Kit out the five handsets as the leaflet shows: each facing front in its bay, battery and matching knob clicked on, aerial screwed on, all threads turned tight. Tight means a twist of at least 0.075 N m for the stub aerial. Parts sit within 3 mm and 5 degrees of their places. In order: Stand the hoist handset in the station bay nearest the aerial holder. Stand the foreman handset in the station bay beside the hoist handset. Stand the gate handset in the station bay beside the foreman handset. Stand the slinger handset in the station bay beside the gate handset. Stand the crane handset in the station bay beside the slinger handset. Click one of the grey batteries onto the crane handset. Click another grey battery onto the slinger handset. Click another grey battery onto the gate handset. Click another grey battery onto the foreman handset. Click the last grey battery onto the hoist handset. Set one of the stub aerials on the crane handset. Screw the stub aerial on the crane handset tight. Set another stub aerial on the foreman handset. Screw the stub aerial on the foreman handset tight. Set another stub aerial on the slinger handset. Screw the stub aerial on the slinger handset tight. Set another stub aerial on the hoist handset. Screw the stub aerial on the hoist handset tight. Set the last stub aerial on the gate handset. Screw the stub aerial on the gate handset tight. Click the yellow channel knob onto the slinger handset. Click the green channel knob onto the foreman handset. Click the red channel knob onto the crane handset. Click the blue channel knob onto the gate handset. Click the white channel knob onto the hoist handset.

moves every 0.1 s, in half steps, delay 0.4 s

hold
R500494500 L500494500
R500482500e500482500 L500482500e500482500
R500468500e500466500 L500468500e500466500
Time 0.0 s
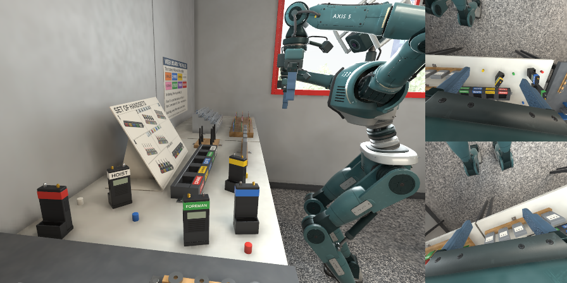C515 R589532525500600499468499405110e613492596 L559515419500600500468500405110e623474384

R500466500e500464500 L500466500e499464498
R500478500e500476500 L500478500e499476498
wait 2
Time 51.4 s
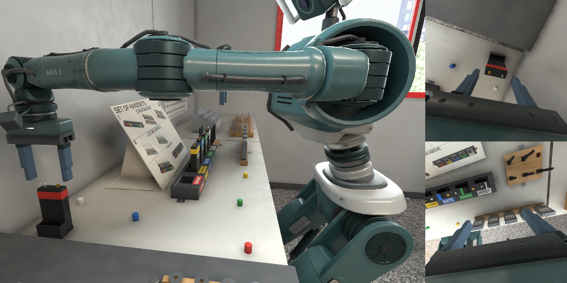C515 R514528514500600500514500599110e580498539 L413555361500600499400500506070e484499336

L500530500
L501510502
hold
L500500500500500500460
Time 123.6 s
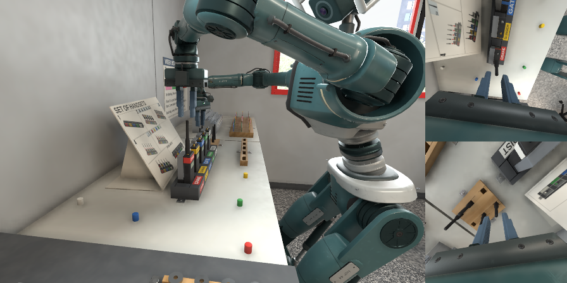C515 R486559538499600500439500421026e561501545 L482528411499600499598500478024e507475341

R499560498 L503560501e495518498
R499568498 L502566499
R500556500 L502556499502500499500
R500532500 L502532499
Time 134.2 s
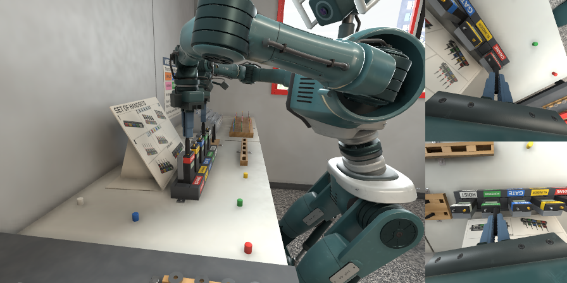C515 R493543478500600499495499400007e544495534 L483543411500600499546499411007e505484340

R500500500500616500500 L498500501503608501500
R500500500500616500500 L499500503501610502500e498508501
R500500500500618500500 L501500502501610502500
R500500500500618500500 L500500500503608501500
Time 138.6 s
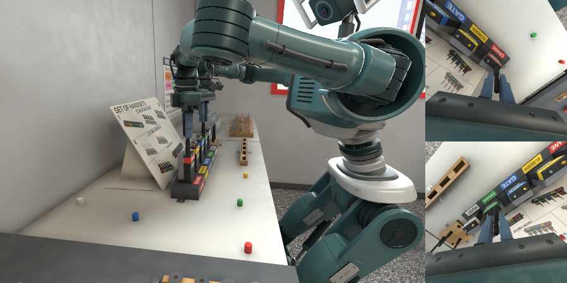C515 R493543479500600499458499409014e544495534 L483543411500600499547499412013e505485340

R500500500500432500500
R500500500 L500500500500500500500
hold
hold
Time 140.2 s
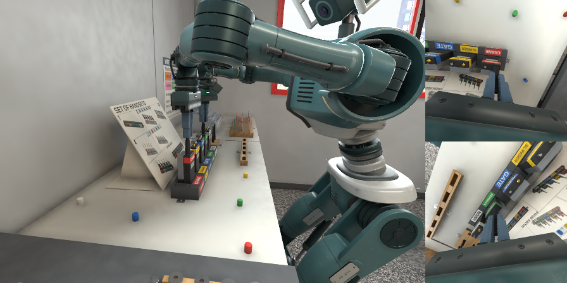C515 R493543479500600500419500442007e544495534 L483543411500600499466499406007e505487340

R500500500500616500500 L499500503502608499500e499508498
R500500500500616500500 L498500501503608501500
R500500500500618500500e503490501 L500500500503610501500
R500500500500618500500 L500500500501610502500e501502497
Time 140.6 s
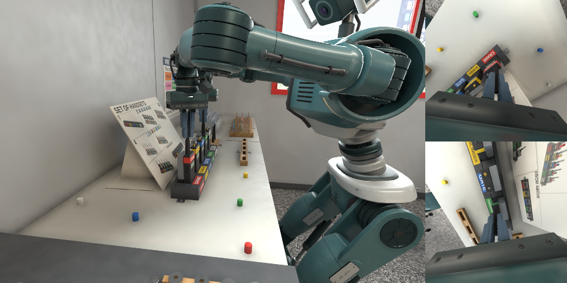C515 R493543478500600500404500528007e544494534 L483543411500600499407499462007e504489340

R500500500500618500500 L500500500501608502500
R498500501500618500500 L500500500502608499500
R498500501500618500500 L500500500502608499500
R500500500500618500500 L501500502500608500500e500500500
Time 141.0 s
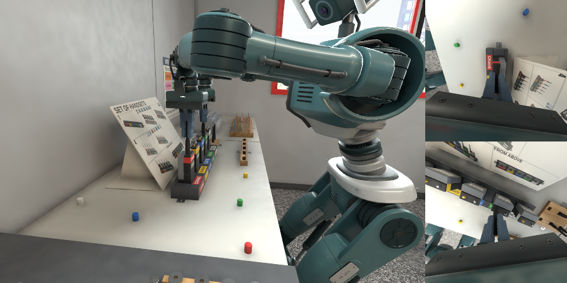C515 R493543478500600499461501592007e544493534 L483543411500600499410500543007e504491340

R500500500500618500500 L501500502500608500500
R500500500500618500500e503490501 L500500500500610500500
R500500500500616500500 L500500500502608499500
R500500500500616500500 L500500500502608499500
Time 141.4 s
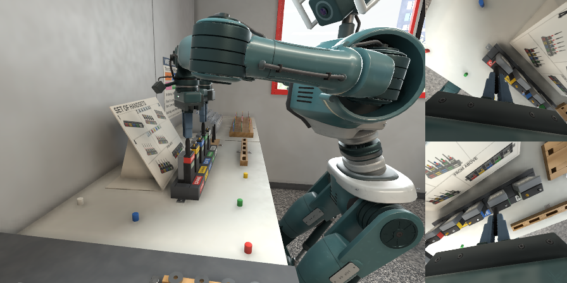C515 R493543478500600499548501588007e544492534 L483543411500600499470501595007e504492340

R500500500500618500500 L500500500500608500500e500502500
R500500500500602500510 L500500500500594500510
R500500500500518500507 L500500500500514500506
R500500500500430500500e500498500 L500500500500428500500
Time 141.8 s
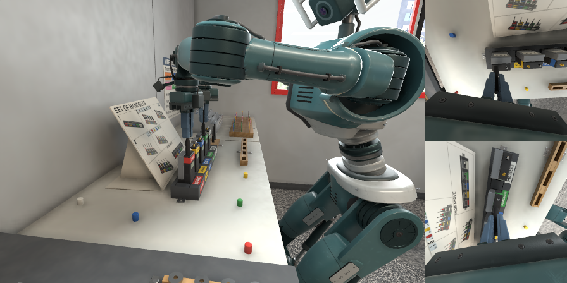C515 R493543478500600499598500518007e545490534 L483543411500600499550501586007e504493340

R500500500500390500500 L500500500500388500500
R500500500500382500500 L500500500500382500500e501494497
R500500500500382500500 L500500500500382500500
R500500500500382500500 L500500500500382500500e502488499
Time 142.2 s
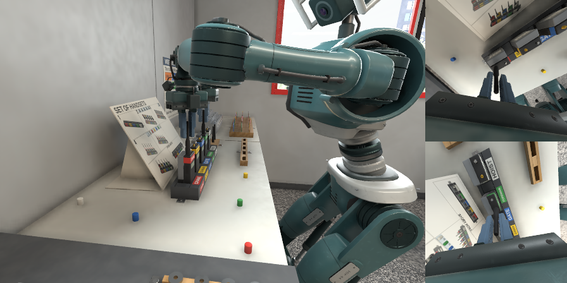C515 R493543478500600499598500480014e545490534 L483543411500600499576501565013e504494340

R500502500500382500500 L500500500499382498500
R500500500500382500500 L500500500499384498500
R500498500501382502500e500498500 L500500500500384500500
R500500500498384501500 L500500500500382500500
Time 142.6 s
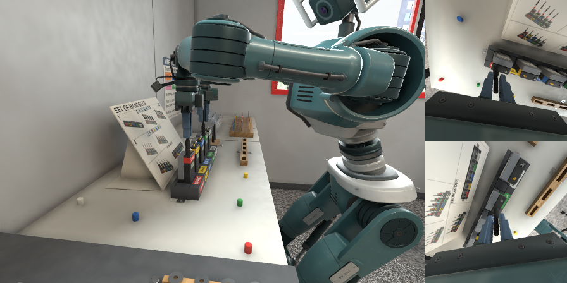C515 R493543478500600499577501564014e544491534 L483543411499600499496501600013e504493340

R500500500498384501500 L500500500500382500500e502488499
R500502500500382500500 L500500500500382500500
R500500500500382500500 L500500500499382498500
R500500500500382500500 L500500500499382498500e501490502
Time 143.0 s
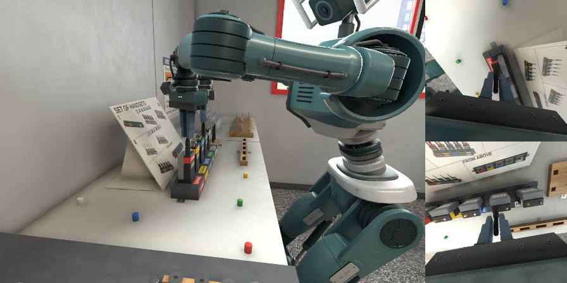C515 R493543478500600500498500600014e544492534 L483543411500600499420500560013e504491340

R500500500500382500500 L500500500500384500500
R500500500500382500500e500498500 L500498500500384500500
R500500500500384500500 L502500499500382500500
R500500500500384500500 L500500500500382500500e502490499
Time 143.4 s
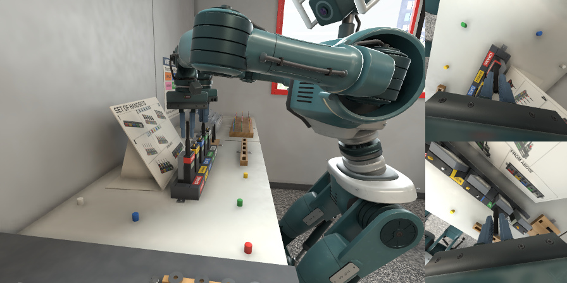C515 R493543478500600499421501561014e544494534 L482543411500600499403500474013e504490340

R500500500500382500500 L500500500500382500500
R500500500498382501500 L500500500499382498500e503486501
R500500500500382500500 L500502500499384498500
R500500500500382500500 L500500500500384500500
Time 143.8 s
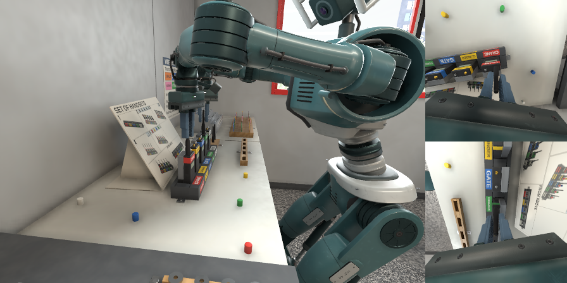C515 R493543478500600500403500477014e544494534 L483543411500600499460499409013e504488340

R500500500500382500500e500498500 L501500502500382500500e503486501
R500500500500384500500 L500500500500390500500
R500500500500384500500 L500500500500432500500
R500500500500390500500 L500500500500476500500
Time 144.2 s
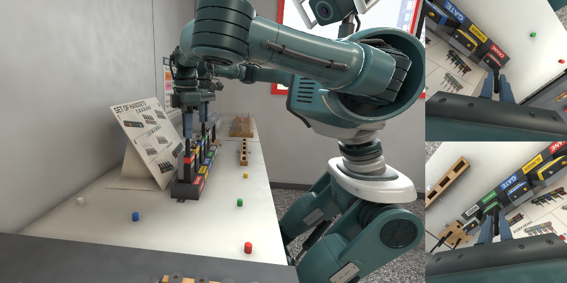C515 R493543479500600499458499409014e544495534 L482543411500600499546499411013e505485340

R500500500500432500500
R500500500500476500500
hold
hold
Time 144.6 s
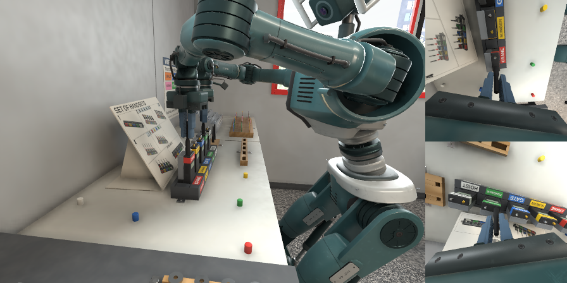C515 R493543479500600499543499410014e544496534 L482543411500600499590500456013e505483340

R500500500500550500486 L500500500500550500486
R500500500500600500500e500492500 L500500500500600500500e499508498
R500500500500618500500 L500500500500616500500
R500500500500618500500 L500500500500618500500
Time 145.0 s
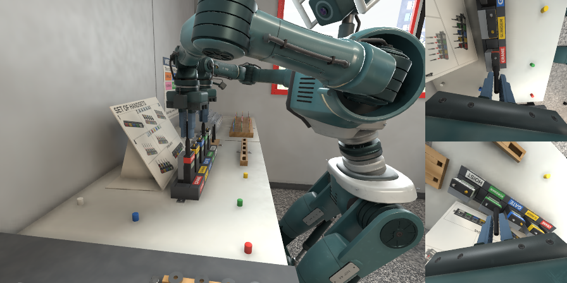C515 R493543479500600499561499421014e544496534 L482543411500600499590500457013e505483341

R500500500500618500500 L500500500500618500500e498512496
R500500500500618500500 L500500500502618499500
R500500500500616500500 L500500500502618499500e499508498
R500500500500616500500 L500500500501616502500
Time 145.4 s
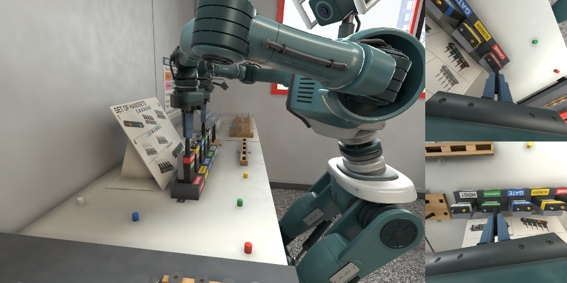C515 R493543478500600499494499400007e544495534 L483543411500600499540499409007e505485340

R500500500500618500500e499490498 L500500500501616502500
R500500500500618500500 L499500503502618499500
R500500500500618500500 L499500503502618499500e499508498
R500500500500618500500 L501500502503618501500
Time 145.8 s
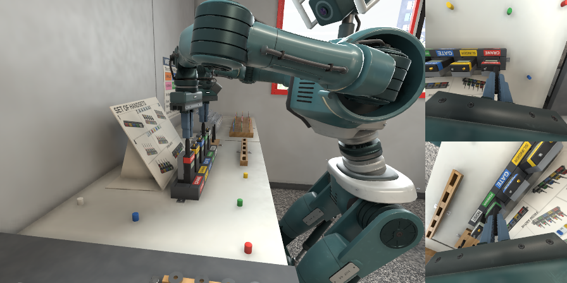C515 R493544478500600500419499442007e544495534 L483543411500600499454499411007e504487340

R500500500500618500500 L500500500503618501500
R500500500500618500500 L498500501503618501500e500504500
R500500500500618500500e503490501 L498500501502618499500
R498500501500618500500 L501500502503618501500
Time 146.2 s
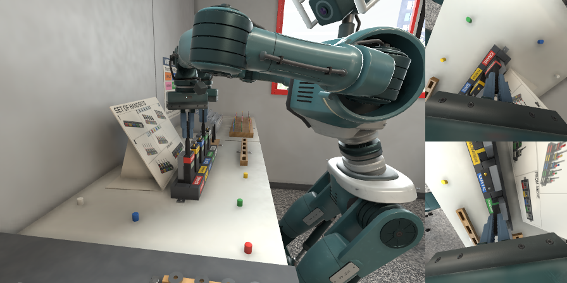C515 R493544478500600500404500527007e544494534 L483543411500600499402500481007e504489340

R498500501500618500500 L501500502503618501500
R500500500500618500500 L500498500502616499500
R500500500501616502500 L500498500500616500500e500502500
R500500500501616502500 L500500500501618502500
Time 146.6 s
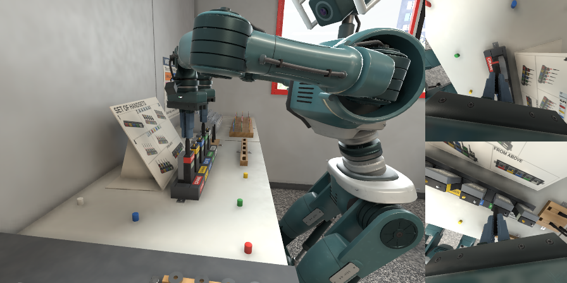C515 R493544478500600499462501592007e544493534 L482543411500600499424501565007e504490340

R500500500500618500500e503490501 L500500500500618500500
R498500501500618500500 L500498500500618500500
R498500501500618500500 L500498500500618500500
R500500500500618500500 L500500500500602500510e500500500
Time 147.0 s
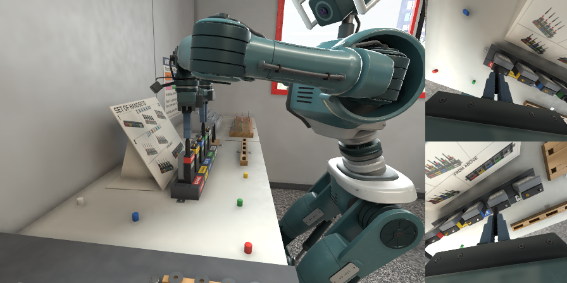C515 R493544478500600499548501588007e544492534 L482544411500600499503501600007e504492340

R500500500500618500500 L500500500502518499507
R500500500502600499510 L500498500502428499500
R500500500500518500506 L500500500499390498500
R500500500500430500500 L500500500499382498500e501490502
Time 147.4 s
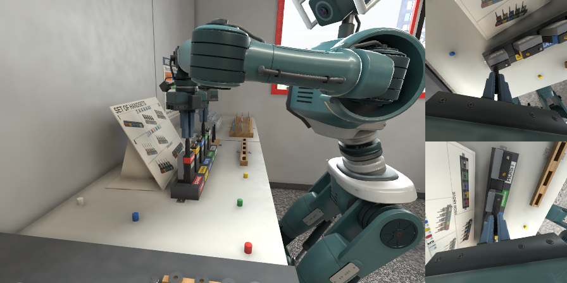C515 R493544478500600499599500517007e544491534 L482544411500600499579501561007e504494340

R501500502500390500500e500500500 L500500500500382500500
R500500500500382500500 L502500499500382500500
R500500500501382502500 L502500499500382500500
R500502500500382500500 L500502500499382498500
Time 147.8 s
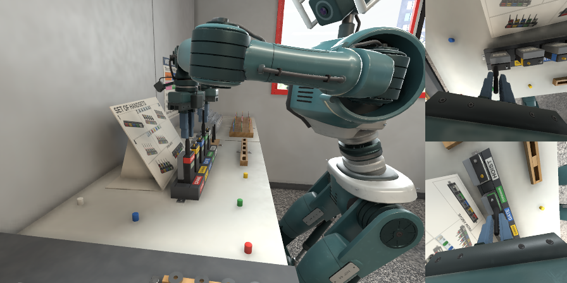C515 R493544478500600499598500480013e544490534 L482543411500600499540501591014e504494340

R500500500500382500500 L498500501499384498500e501490502
R500500500500382500500 L500500500499384498500
R500500500500384500500e500500500 L500500500500382500500
R500500500500384500500 L500500500500382500500
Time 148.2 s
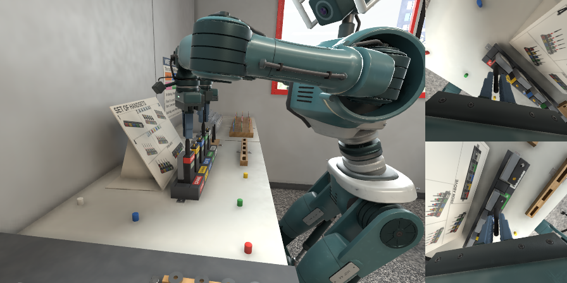C515 R493544479500600500577501564013e544491534 L483543411500600499453500588014e504492340

R500500500498382501500 L500500500499382498500
R500500500498382501500 L500500500499382498500e501490502
R500500500500382500500 L500500500500384500500
R500500500500382500500 L500500500500384500500
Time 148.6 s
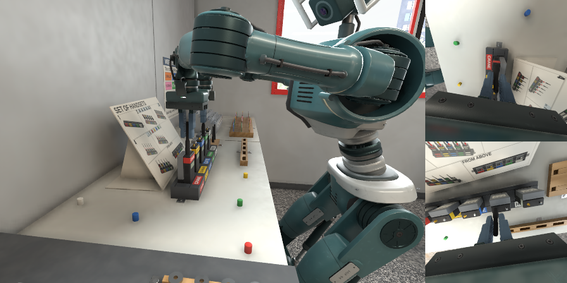C515 R493544479500600500499500600013e544492534 L482544411500600499402500519014e504490340

R500500500500382500500 L502502499499382498500e501490502
R500500500500382500500 L500500500499382498500
R500500500500384500500 L501498502500382500500
R500500500500384500500e500498500 L500500500500382500500e503486501
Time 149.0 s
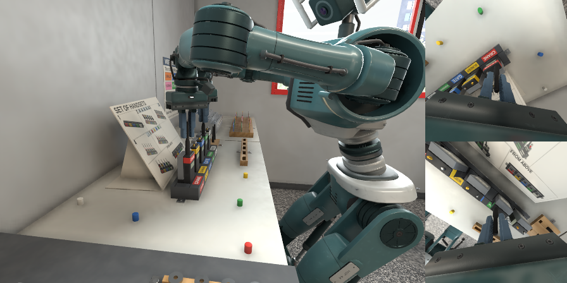C515 R493544479500600499421500561013e544493534 L482543411500600499424499435014e504489340

R500500500500382500500 L500500500500382500500
R500500500500382500500 L500500500500384500500
R500500500500382500500 L500500500500384500500e503486501
R500500500500382500500 L500500500500390500500
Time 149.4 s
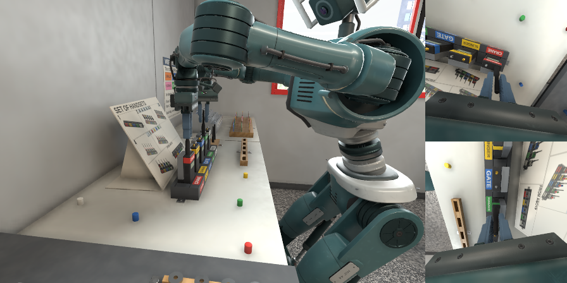C515 R493544479500600499403500477013e544495534 L483543411500600499504499400014e504487340

R500500500500384500500 L502500499500432500500
R500500500500382500500 L500500500500476500500
R500500500500382500500e500498500
R500500500500392500500
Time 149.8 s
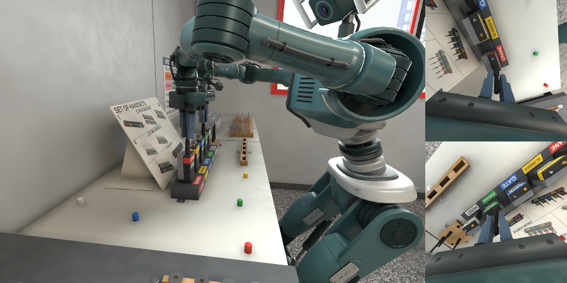C515 R493544479500600499458499409013e544495534 L482543411500600499580500440014e505484340

R500500500500432500500
hold
hold
R500500500500500500500
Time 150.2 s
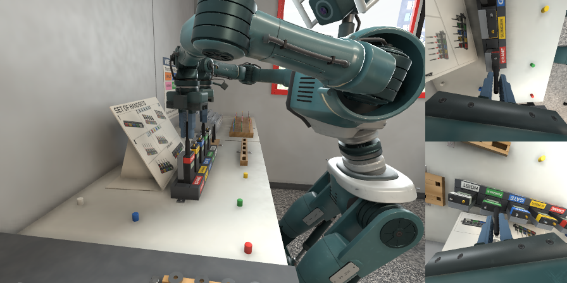C515 R493544479500600499544500410013e544496534 L482543411500600499590500457014e505483340

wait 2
R500500500500548500486 L500500500500550500486
R500500500500594500500 L500500500500598500500
R500500500500608500500 L500500500500614500500e499510498
R500500500500610500500e499492498 L500500500500614500500
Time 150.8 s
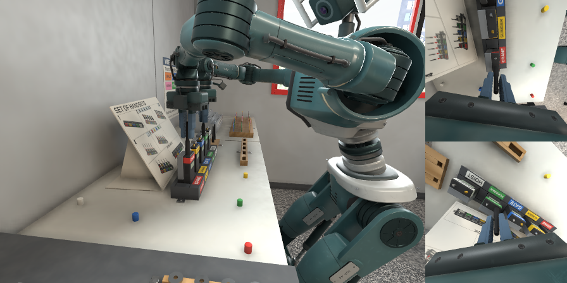C515 R493544479500600499561500421013e544496534 L482543411500600499590500457014e505483340

R500500500500610500500 L500500500500616500500
R500500500500610500500 L498500501500616500500
R500500500500610500500 L498500501500616500500e499508498
R500500500500610500500 L500500500503616501500
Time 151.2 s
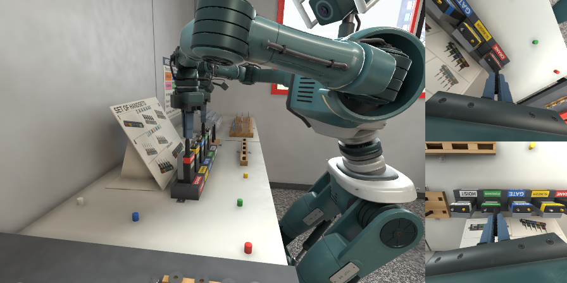C515 R493544478500600499499499400007e544496534 L483543411500600499542499409007e505485340

R500500500500610500500e499492498 L501500502503614501500
R500500500500610500500 L499500503501614502500
R498500501500610500500 L499500503501616502500e500502500
R498500501500610500500 L498500501503616501500
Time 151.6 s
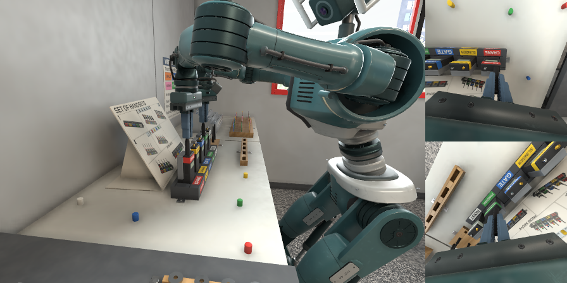C515 R493544478500600499425499434007e544495534 L483543411500600499456499410007e504487340

R500500500500610500500 L501500502502616499500
R500500500501610502500e504492503 L500500500502616499500
R500500500501610502500 L501500502502616499500
R500500500500610500500 L501500502502614499500
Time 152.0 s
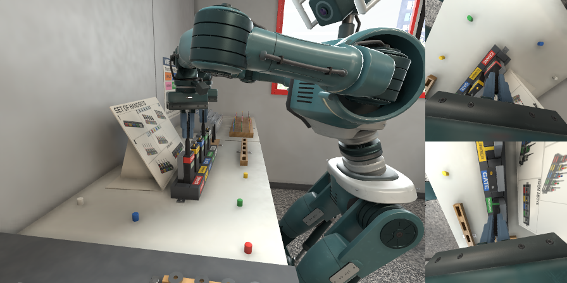C515 R493544478500600499401500512007e544494534 L483544411500600498403499477007e504489340

R500500500500610500500 L501500502502616499500e501502497
R501500502500612500500e503492501 L501500502502618499500
R499500503500612500500 L500500500502616499500
R498500501500612500500 L500500500501608502500
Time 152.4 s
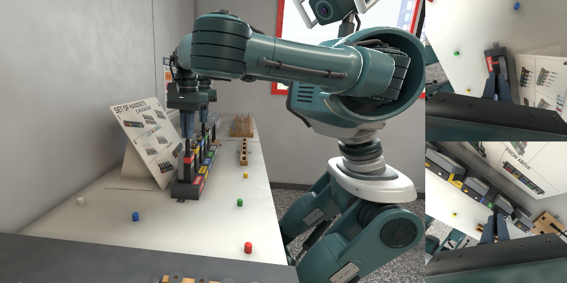C515 R493544478500600499442501582007e544493534 L482544411500600498420501560007e504491340

R498500501503610501500 L500500500501568502500
R500500500503604501500 L498500501
R499500503500564500500
R499502503500524500500
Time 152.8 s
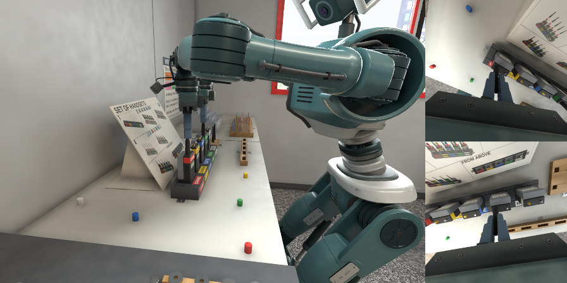C515 R493544478500600499523501597008e544492534 L483544411501600499494501600008e504492340

hold
R500502500
R500502500500500500514 L500500500501502502514
hold
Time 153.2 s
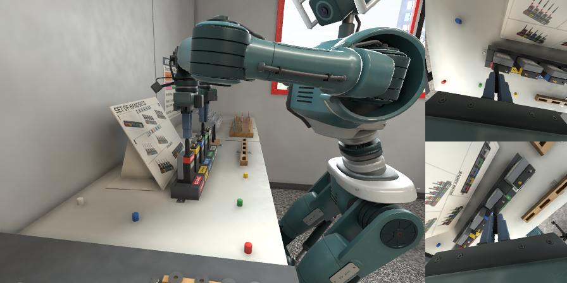C515 R493544478500600499573501568008e544492534 L483544411500600499514501599007e504493340

hold
hold
R500494500 L500494500
R500472500 L500470500
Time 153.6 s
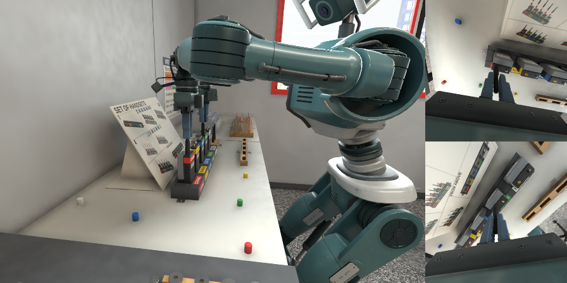C515 R493544478500600499574501567012e544492534 L483544411500600499514501599016e504493340

R500444500e499468494 L499440498500498500500
R501416502 L500408496500494500500
R501400506500498500500 L501390488500486500500e510442502
R502410519500494500500 L506398471499462498500e518442483
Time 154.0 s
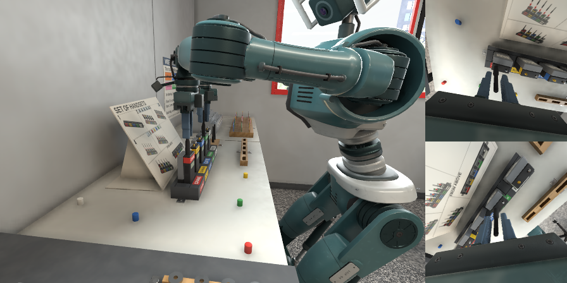C515 R493543479500600499574501567021e544492534 L483542411500600499515501599021e504493340

R505432535500490500504 L512420450499434498500
R508468560500484500500 L514452436500416500500
R512502583500476500500 L516478431500408500500
R513532598502472499500 L517494428499406498500e534492436
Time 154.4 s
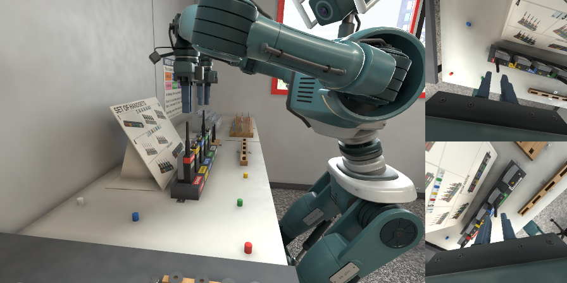C515 R493524480499600499573501568021e545484533 L483522409499600499505501600021e505484340

R514550601502472499500 L517502428499406498500e538494436
R515560603500472500500 L517506428500404500500e541500437
R514566601500472500500 L517508428500404500500e541506441
R513568600500472500500 L517512428499406498500e544508442
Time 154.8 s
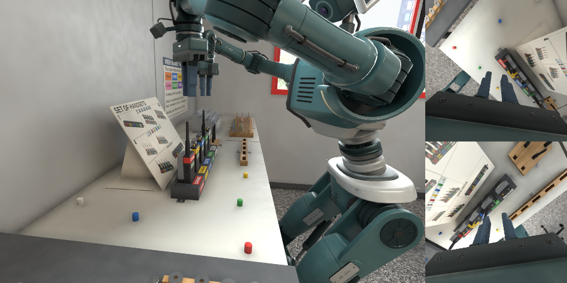C515 R495519495499600499562501578025e552483538 L487512395500600500444500583021e511478329

R513568600502472499500 L517516428499406498500
R514570597503472501500 L517516428499404498500
R514570595501474502500 L517516428497404499500
R515568593500476500500 L517516428498404501500
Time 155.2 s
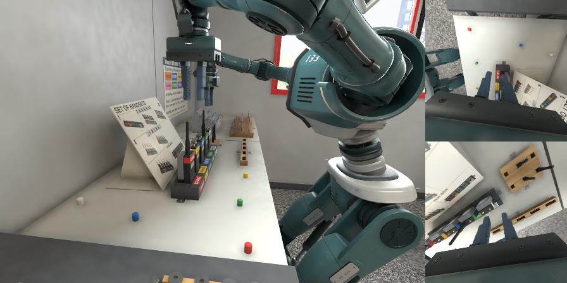C515 R498533517500600499544501590025e565491546 L491514379500600500403500524021e520478315

R513566584500476500500 L518518430500406500500
R509554562501482502500 L519520427500406500500e558520460
R505540540503488501500 L517520428499404498500
R502522519 L517520428500404500500
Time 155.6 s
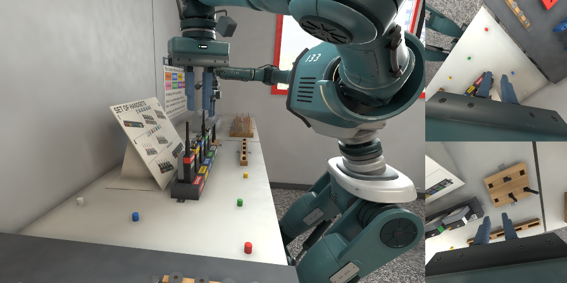C515 R501548539500600499525501597025e575497550 L495518363500600500412500453021e531482303

L517522428500406500500
L518522430500408500500
L516522435500414500500
L510522451499436498500
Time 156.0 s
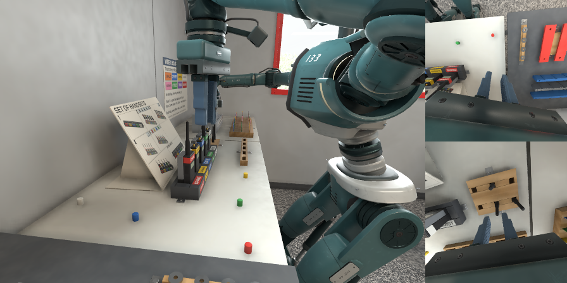C515 R503559551500600500514500599025e578500551 L499522347500600500465500406021e543487293

L507520468499458498500
L504512485498478501500
hold
L500500500500500500500
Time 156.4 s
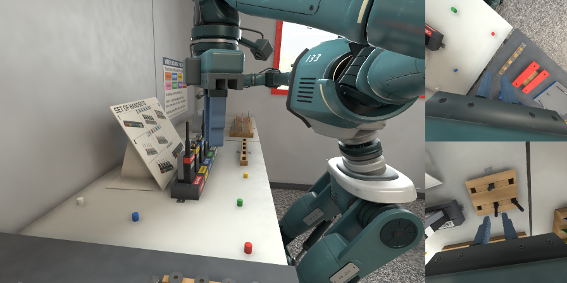C515 R502559551499600500513500599025e578500551 L502527332500600501531501405021e556495287

hold
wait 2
R500532500
R500564500
R501570502
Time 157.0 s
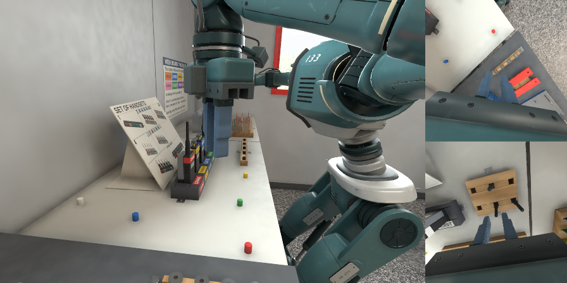C515 R502559551499600500514500599025e578500551 L503529329500600500544500410021e560497286

R499556503498500501500
R500532500
hold
hold
